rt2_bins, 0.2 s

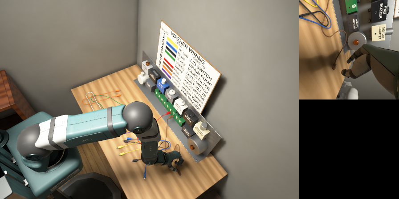R 508 -323 79, 7 -58 -81, 100 3 6, 16, tips 15 25 125, 15 68 125, 6 43 74. Base. Camera 110 -425 1134, 44 40 -80, 73 -68 7

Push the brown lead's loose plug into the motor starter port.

0 130 124 125 161 117 95 214 128 128 128 128 128 128 128 128 128 128 128 128
